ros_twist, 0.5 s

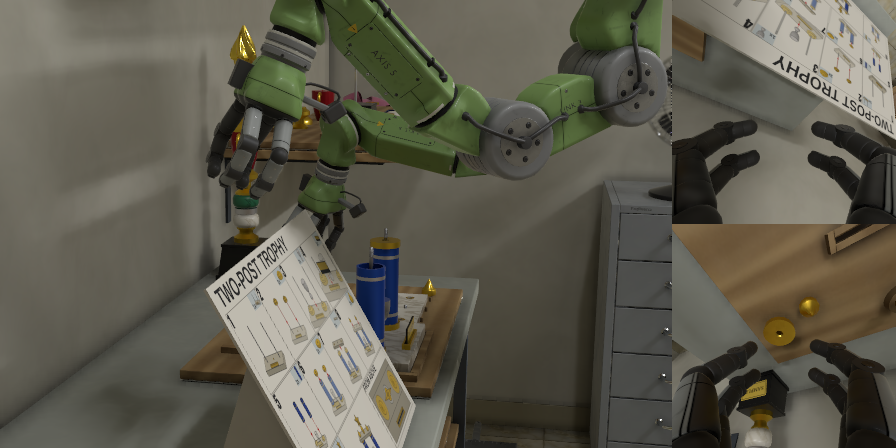R 591 -250 847, 31 -13 -94, 40 92 0, 58, tips 18 -37 147, 18 37 147, -18 37 147, -18 -37 147. L 507 470 1084, 35 20 -92, -49 87 -1, 54, tips 18 35 134, 18 -35 134, -18 -34 134, -18 35 134. Base. Camera 157 1587 1270, 20 -96 -19, -98 -20 0

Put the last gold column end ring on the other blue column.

right_twist: {linear: {x: 0.016, y: -0.019, z: -0.012}, angular: {x: 0.01, y: 0.00, z: -0.07}}
right_gripper: {position: 0.058}
right_thumb: {thumb_x: 0.000, thumb_y: 0.000, thumb_z: 0.000}
right_index: {index_x: 0.000, index_y: 0.000, index_z: 0.000}
right_middle: {middle_x: 0.000, middle_y: 0.000, middle_z: 0.000}
right_ring: {ring_x: 0.000, ring_y: 0.000, ring_z: 0.000}
left_twist: {linear: {x: 0.000, y: 0.000, z: 0.000}, angular: {x: 0.00, y: 0.00, z: 0.00}}
left_gripper: {position: 0.054}
left_thumb: {thumb_x: 0.000, thumb_y: 0.000, thumb_z: 0.000}
left_index: {index_x: 0.000, index_y: 0.000, index_z: 0.000}
left_middle: {middle_x: 0.000, middle_y: 0.000, middle_z: 0.000}
left_ring: {ring_x: 0.000, ring_y: 0.000, ring_z: 0.000}
cmd_vel: {linear: {x: 0.000, y: 0.000}, angular: {z: 0.000}}
